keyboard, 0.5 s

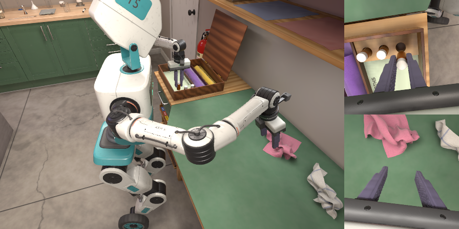R 402 653 588, 35 93 12, 32 0 -95, 63. L 34 734 1137, -1 100 0, -95 -1 -32, 23. Base. Camera 812, -1 66 75, 100 1 0

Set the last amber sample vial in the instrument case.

L> d5 f9 s14 x4
